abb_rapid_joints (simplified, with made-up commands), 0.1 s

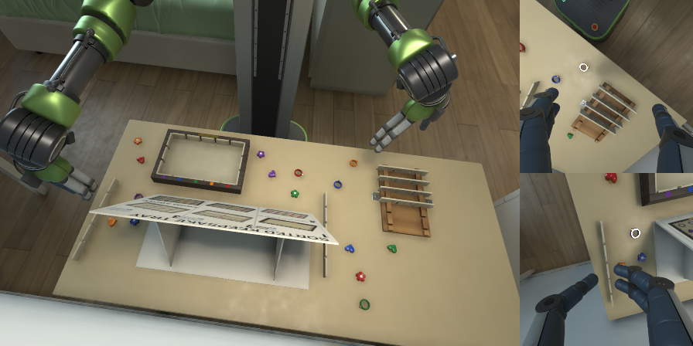R joints 11 23 58 -35 -80 -88, 586 -366 111, 1 10 -100, 11 99 10, 22, tips 0 -20 146, 12 19 147, -12 19 147. L joints 20 -13 107 -40 -101 -82, 326 379 152, 0 1 -100, -54 84 0, 126, tips 0 75 145, 12 -74 147, -12 -74 147. Torso joints 802. Base. Camera 807 71 730, -48 -4 -88, -15 99 3
T_ROB_R: MoveAbsJ [10.6,23.4,57.6,-34.9,-80.0,-88.3], v10, fine, tool0;
T_ROB_R: g_MoveTo 21.8;
T_ROB_R: Set_thumb [0.0,-20.1,145.6];
T_ROB_R: Set_index [11.5,18.8,146.7];
T_ROB_R: Set_middle [-11.5,18.8,146.7];
T_ROB_L: MoveAbsJ [19.8,-13.0,106.9,-39.8,-101.0,-82.4], v10, fine, tool0;
T_ROB_L: g_MoveTo 126.1;
T_ROB_L: Set_thumb [0.0,75.2,145.4];
T_ROB_L: Set_index [11.5,-74.1,146.5];
T_ROB_L: Set_middle [-11.5,-74.1,146.5];
Set_torso [801.7];
Set_base [0.0,0.0,0.0];

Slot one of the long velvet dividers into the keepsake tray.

T_ROB_R: MoveAbsJ [10.6,22.9,58.4,-34.8,-80.2,-88.4], v200, fine, tool0;
T_ROB_R: g_MoveTo 22.5;
T_ROB_R: Set_thumb [0.0,-19.7,146.0];
T_ROB_R: Set_index [11.5,18.3,146.2];
T_ROB_R: Set_middle [-11.5,18.3,146.2];
T_ROB_L: MoveAbsJ [19.9,-13.2,107.2,-39.7,-100.9,-82.5], v20, fine, tool0;
Set_base [11.8,-10.9,1.7];
